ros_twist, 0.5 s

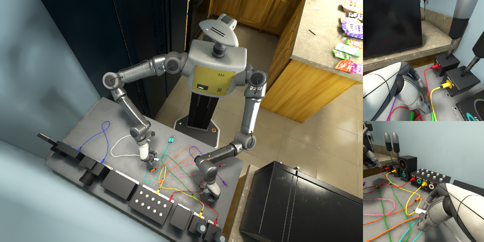R 552 -253 94, -3 50 -87, 100 6 0, 0, tips 18 40 122, 19 62 123, 7 49 65, -11 47 59. L 720 101 106, 38 -33 -86, -25 -94 24, 10, tips 17 -32 122, 18 -70 123, 7 -47 80, -11 -43 71. Base. Camera 843 -65 1229, -47 -6 -88, -20 98 4

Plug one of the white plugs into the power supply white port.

right_twist: {linear: {x: 0.000, y: -0.001, z: 0.000}, angular: {x: 0.00, y: 0.00, z: 0.00}}
right_gripper: {position: 0.000}
right_thumb: {thumb_x: 0.003, thumb_y: 0.008, thumb_z: -0.006}
right_index: {index_x: 0.002, index_y: -0.005, index_z: -0.005}
right_middle: {middle_x: 0.000, middle_y: 0.001, middle_z: 0.002}
right_ring: {ring_x: 0.000, ring_y: 0.000, ring_z: 0.000}
left_twist: {linear: {x: -0.001, y: -0.001, z: 0.001}, angular: {x: 0.00, y: 0.00, z: 0.00}}
left_gripper: {position: 0.010}
left_thumb: {thumb_x: 0.000, thumb_y: 0.000, thumb_z: 0.000}
left_index: {index_x: 0.000, index_y: 0.000, index_z: 0.000}
left_middle: {middle_x: 0.000, middle_y: 0.000, middle_z: 0.000}
left_ring: {ring_x: 0.000, ring_y: 0.000, ring_z: 0.000}
cmd_vel: {linear: {x: -0.004, y: 0.008}, angular: {z: -0.391}}
